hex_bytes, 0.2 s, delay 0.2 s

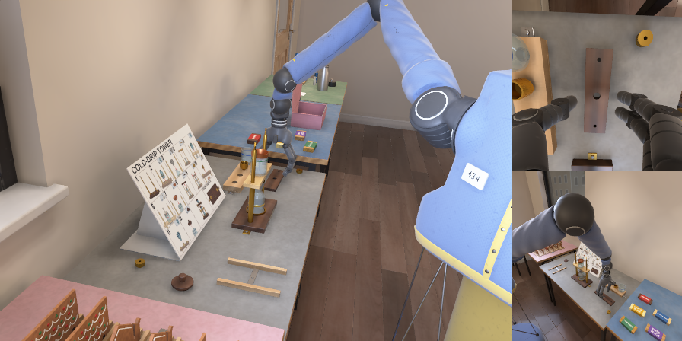R 119 687 1585, 0 100 0, 96 -1 -27, 66, tips 0 -45 176, 15 44 178, -15 44 178. Base. Camera 744, 2 40 91, 100 -6 0

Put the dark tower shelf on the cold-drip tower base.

8078018238008008008EC800800800800800800800800800800800800
